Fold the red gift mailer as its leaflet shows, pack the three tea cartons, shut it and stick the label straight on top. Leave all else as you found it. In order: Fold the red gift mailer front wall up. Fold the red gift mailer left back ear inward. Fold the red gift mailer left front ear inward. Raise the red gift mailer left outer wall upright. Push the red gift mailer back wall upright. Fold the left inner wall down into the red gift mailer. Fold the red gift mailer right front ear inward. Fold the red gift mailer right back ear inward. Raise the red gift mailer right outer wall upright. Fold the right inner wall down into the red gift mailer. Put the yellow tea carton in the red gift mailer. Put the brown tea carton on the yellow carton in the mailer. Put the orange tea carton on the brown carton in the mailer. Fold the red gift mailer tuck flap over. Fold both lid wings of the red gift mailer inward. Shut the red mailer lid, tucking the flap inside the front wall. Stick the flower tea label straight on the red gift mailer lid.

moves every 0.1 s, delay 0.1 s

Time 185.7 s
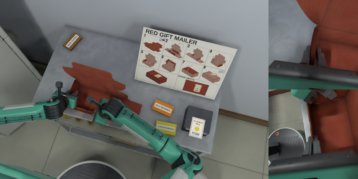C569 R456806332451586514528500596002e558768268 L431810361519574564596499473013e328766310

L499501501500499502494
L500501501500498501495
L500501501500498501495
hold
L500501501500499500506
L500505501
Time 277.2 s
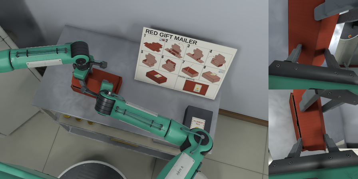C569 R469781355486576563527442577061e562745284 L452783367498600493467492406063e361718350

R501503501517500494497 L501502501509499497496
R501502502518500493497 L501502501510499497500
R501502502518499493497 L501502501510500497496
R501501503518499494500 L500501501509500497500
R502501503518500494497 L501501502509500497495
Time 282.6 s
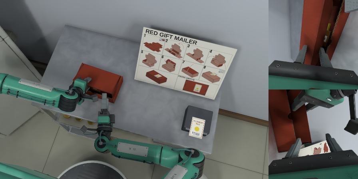C569 R471783346498497600499400497071e561765269 L452793366522572566477569432036e349731344

R521499477 L499499497486501505506
R532500468499500500500e529491473 L499499496483501506500
R537499464499501500494e533487469 L500499496483501506506
R540499463497503500500e533485466 L499499495483500506500
R542498465494504501489e532482464 L498498494483500506507
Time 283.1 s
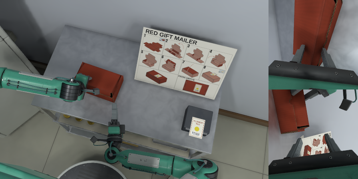C569 R487783331500499600499400499065e575760255 L451793365515589543470545416049e351725346

R543498469493504501500e532478463 L497499493483500506500
R546497472493505501490e531475462 L498499494483500505504
R547497473493505501500e529472460 L498504494484500505500
R547497474493505501490e528468458 L498507494485500505500
R547497475493505501500e525465457 L498508495487500505500
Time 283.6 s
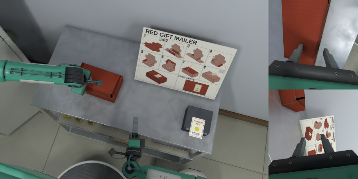C569 R511782316508513599502401513034e591746234 L450795362505599515467516407060e355723348

R547497475493505501495e522463455 L498508497490500504500
R547496475493505501500e518462452 L499509498492500503500
R547496475493505501500e514460450 L499508498493500502500
R548496477493505501500e510459448 L499508499495500501500
R549497478493505501500e505459450 L499507499498500501500
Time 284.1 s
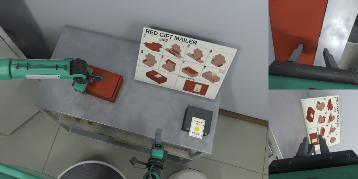C569 R536781304516526595506403525029e600726208 L450798361500600500467500406060e358724348

R550497481493505501500
R550496484492505501500
R551496487492505501500
R549496489493504501500
R541496491495503501500
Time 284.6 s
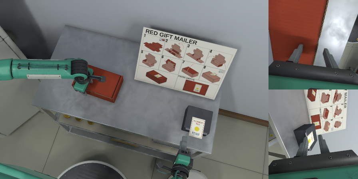C569 R563780296523539589510408537029e597707184 L450799361500600500467500406060e358725348

R531497492496503501500
R516498495
R505498498499501500500
hold
hold
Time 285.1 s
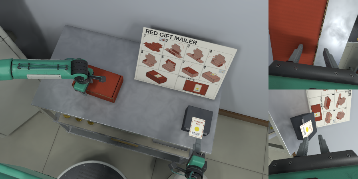C569 R572779294525543587512410541029e595703178 L450799361500600500467500406060e358725348

hold
hold
R498500500
hold
R498499500
hold
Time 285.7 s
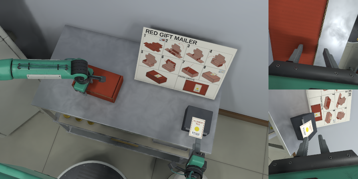C569 R571779294525543587512410541029e595703179 L450799361500600500467500406060e358725348

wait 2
R500508499506500498500 L500489500500499500500
R501516499512500496500 L501479501500496500500
R501520499516499495500 L502477503500490500500
R501520499516499495500 L503483503500484500500
R500520499516499495500 L504486504500481500500e504494502
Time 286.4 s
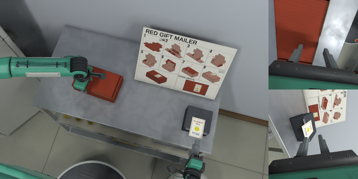C569 R572786294526526593507403525029e598711187 L451792362500600500476500403060e359722349

R500519502516500496500 L504487504500481500495e505495502
R502515512512500497500 L505488505500481500500e505496502
R505512521508500498500 L506490506500481500495e506498502
R506506524e501513522 L507490507500481500500e508497503
R505502520501500499470e501507517 L507490506500481500496
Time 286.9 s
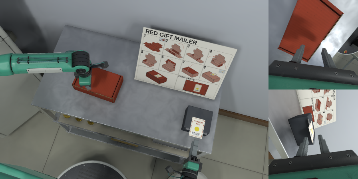C569 R574795300526504596502400504029e600723201 L454787365500600500511500401050e362720350

R503499512 L507491506500481500500
L507491506500481500495
L507491507501480499500
L507491507501481499496
L507492507500481500500
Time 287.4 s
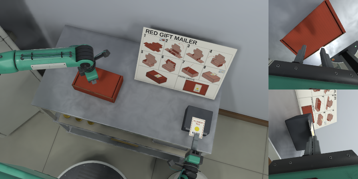C569 R576795305526504596501400503000e600723203 L459782368500600500545500411037e366719351

L508492508500481500496
L508492507500481500500
L507492507500481500495e511496502
L507492507500481500500e511495502
L507491507500481500496
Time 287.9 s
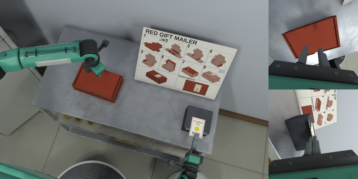C569 R576795305526504596501400504000e600723203 L463778373500600500573500431028e372717352

L507491507500481499500
L507491507500481499496
L507492507500481500500
L507492507500482500500
L504495504501488500500
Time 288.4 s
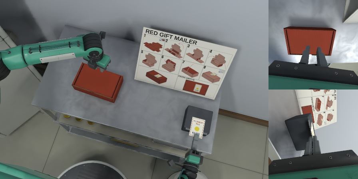C569 R575795305526504596501400504000e600723203 L468774376500600499592500460020e377717353

L500497501
hold
hold
hold
hold
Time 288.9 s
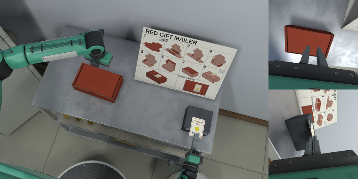C569 R575795305526504596501400504000e600723203 L469773377500600500594500467020e377716353

hold
L498500499
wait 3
R495485498
R488474499
R474474506
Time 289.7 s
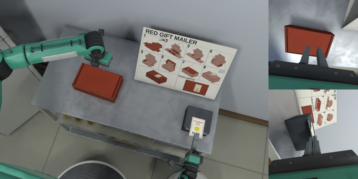C569 R575792305526504596501400504000e600721201 L468774377500600500594500467020e377717353

R461483517
R454490526499500500500
R452496528498501501500e497525543 L499500501
R452497527498501501500e494526547
R452497526498501501500e491526548
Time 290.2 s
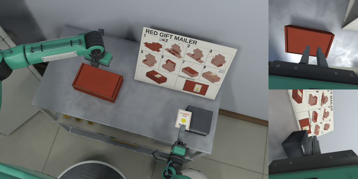C569 R554786315527506596502400506000e599730217 L468774378500600500594500467020e377716353

R452497526497501501500e487527549
R452497527497502501500e484527551
R452497527497502501500e480527550
R452497527497501500500e477525549
R452498526497501500500e473524549
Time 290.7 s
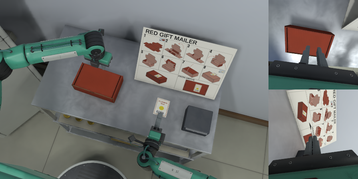C569 R529784329530511595504401511000e590744242 L468774377500600500594500467020e377716353

R453497526497501501500e470522548
R453497527497501501500e467520546
R453497526497501501500e464518544
R452497526497502501500e460517543
R452498525497502501500e458516540 L499501499
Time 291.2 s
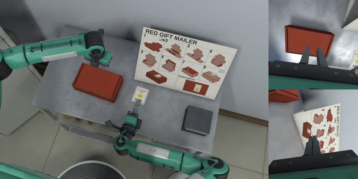C569 R505783344531517593506401516000e572755266 L468774378500600500594500467020e377716353

R450499523497501501500e456515537 L500511499
R450501521498501501500e455513533 L500521499
R450501520e453512530 L501526499
R450501519e453510526 L501523500
R450502518e453509523 L501514499
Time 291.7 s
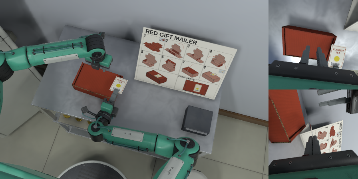C569 R482784355534520592508402519000e553761280 L468781378500600500594500467020e377720352

R454503517e456507519
R467509512
R481513506 L500499498
R492510502
hold
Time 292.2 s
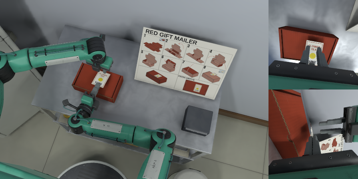C569 R462787363534520592507402519000e533765288 L468785378500600500594500467020e378722352

R501500499
L500499499
hold
hold
L501499499
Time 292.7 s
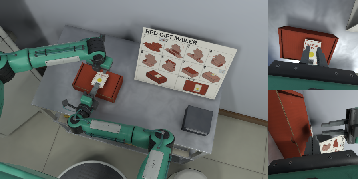C569 R461789363533521592508402519000e532766288 L468785378500600500594500467020e378722352

R502498498
L501498499
hold
hold
hold
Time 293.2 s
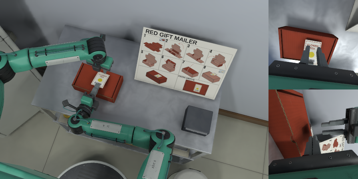C569 R462788363533521592508402519000e533766288 L469785378500600500594500467020e378722352

R500503499 L501509499
R500507499 L501519499
R501508499 L500526498
R501507499 L500527499e505512498
R500507498 L500524499e504510498
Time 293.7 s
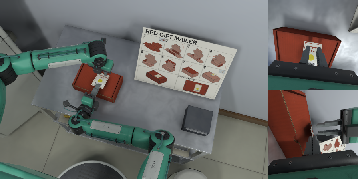C569 R462792363533521592508402519000e532767287 L469795377500600500594500467020e379726351

R500506498499499500514 L500517499
R500501499 L500509499500500500500
R501497499500500500500
R500496500
R500498499
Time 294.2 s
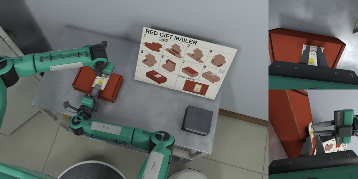C569 R462792362533521592507402520014e532767287 L469799378500600500594500467020e380728351

R497497490
R494494479e500501499
R495489467e502502497
R499485460500500500511e507503494
R511483458e517504489
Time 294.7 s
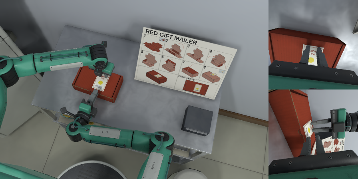C569 R460789350533521592507402520015e534768285 L469799378500600500594500467020e380728351

R523479461500500500526e526511477 L500502499
R531478465e531520463 L499497498
R533479469501501500509e528523455 L499492496
R528482474e523519459 L497492490
R521485479e517513468 L495497485
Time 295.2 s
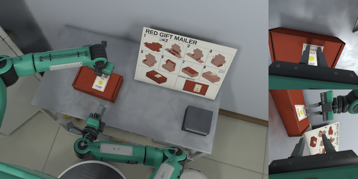C569 R474779333533522592508402520050e547777268 L469797376500600500594500467020e378727351

R512491488e510507482 L495505488
Re504502494 L498508495
L499501499
L500492497
L498492491
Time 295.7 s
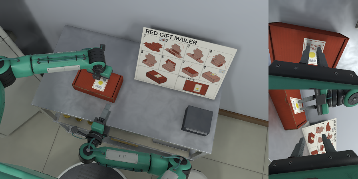C569 R477777331533521592508402519050e549779264 L467798373500600500594500467020e376728351

L495497485
L495505488
L498509495
L500502499
L500491498
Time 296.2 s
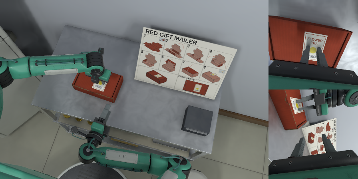C569 R477777330533521592508402519050e549779264 L466799369500600500594500467020e374729350

L498491491
L495497485
L496506488
L498509495
L500501499e502497501
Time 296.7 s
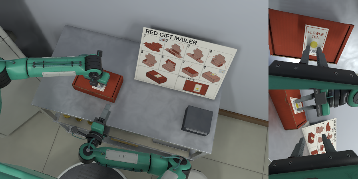C569 R477777330533521592508402519050e549779264 L464799365500600500594500467020e372730350

L500491497
L497491491
L495498486
L496506489
L498511495
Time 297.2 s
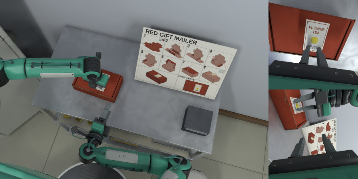C569 R477777330533521592508402519050e549779264 L463798361500600500594500467020e370728350

L500508498
L500503499
hold
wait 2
L500490499499500500506
L498476500499500500515
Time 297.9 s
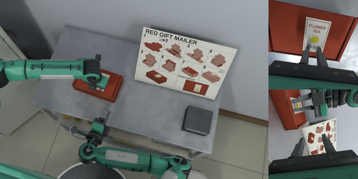C569 R477777330533521592508402519050e549779264 L463799361500600501594500467020e370729350

L494461504
L489455506500500500509
L483454510e485475502
L480458513500500500506
L481465513
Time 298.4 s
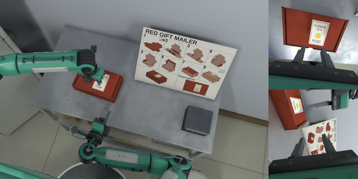C569 R477777330533521592508402519050e549779264 L459781364500600500594500467044e365721351

L485474510
L492486505
hold
hold
hold
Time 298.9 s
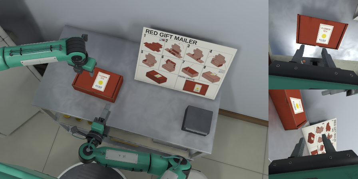C569 R477777331533521592508402519050e549779264 L452770369500600500594500467050e360715350

L500499499
hold
hold
hold
hold
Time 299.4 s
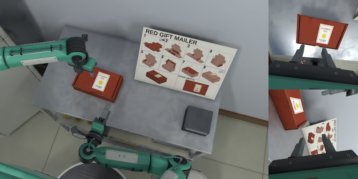C569 R477777331533521592508402519050e549779264 L452770369500600500594500467050e360715350

hold
hold
hold
hold
hold
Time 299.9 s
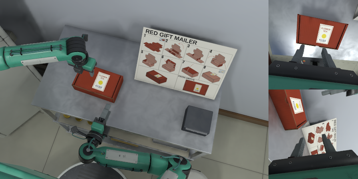C569 R477777331533521592508402519050e549779264 L452770369500600500594500467050e360715350

done
